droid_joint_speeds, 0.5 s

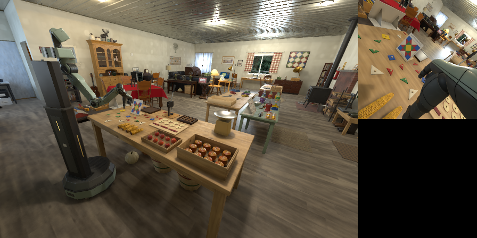R joints 80 27 101 41 -114 -59, 292 -481 276, 0 0 -100, 100 2 0, 76, tips 20 -10 148, 20 117 150, 8 53 90, -13 48 80. Torso joints 758. Base. Camera -1034 -1468 756, 89 24 -38, 27 -96 3

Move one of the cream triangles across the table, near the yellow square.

[-0.18, -0.43, 0.32, 0.02, 0.01, -0.17, 0.60, 0.000, 0.036, 0.000, 0.000, -0.037, 0.001, 0.000, 0.000, 0.000, 0.000, 0.000, 0.000, 0.000, 0.000, 0.000, 0.000]
